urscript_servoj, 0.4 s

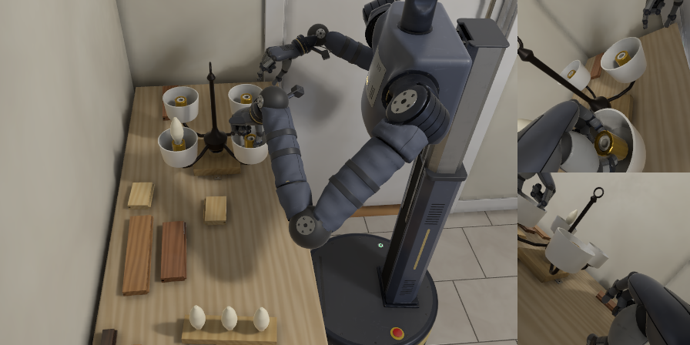R joints -29 24 35 131 79 -55 -40, 393 -324 963, 47 24 -85, 76 38 53, 32, tips 15 14 124, 15 79 126, 6 44 74, -10 40 66, -21 39 60. L joints 46 30 -51 126 48 -86 23, 435 28 997, 0 0 -100, -67 75 0, 18, tips 15 -24 124, 15 -69 125, 7 -45 70, -10 -42 61, -21 -41 56. Torso joints 737. Base. Camera 390 1093 1894, 2 -72 -69, -100 -3 0
servoj([-0.5061, 0.4143, 0.6154, 2.2850, 1.3709, -0.9616, -0.7019]) # right
rq_move(170) # right
set_thumb([0.015, 0.014, 0.124]) # right
set_index([0.015, 0.079, 0.126]) # right
set_middle([0.006, 0.044, 0.074]) # right
set_ring([-0.010, 0.040, 0.066]) # right
set_little([-0.021, 0.039, 0.060]) # right
servoj([0.8066, 0.5194, -0.8868, 2.1910, 0.8404, -1.5085, 0.4067]) # left
rq_move(208) # left
set_thumb([0.015, -0.024, 0.124]) # left
set_index([0.015, -0.069, 0.125]) # left
set_middle([0.007, -0.045, 0.070]) # left
set_ring([-0.010, -0.042, 0.061]) # left
set_little([-0.021, -0.041, 0.056]) # left
set_torso([0.737])
set_base([0.000, 0.000, 0.0000])

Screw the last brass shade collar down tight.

servoj([-0.5053, 0.4147, 0.6144, 2.2849, 1.3695, -0.9615, -0.7009]) # right
set_index([0.015, 0.079, 0.125]) # right
set_middle([0.006, 0.044, 0.075]) # right
set_little([-0.021, 0.040, 0.060]) # right
servoj([0.8065, 0.5194, -0.8865, 2.1901, 0.8413, -1.5080, 0.4057]) # left
rq_move(254) # left
set_thumb([0.010, -0.047, 0.119]) # left
set_index([0.020, -0.048, 0.119]) # left
set_little([-0.022, -0.041, 0.056]) # left
set_base([0.000, 0.000, -0.0002])
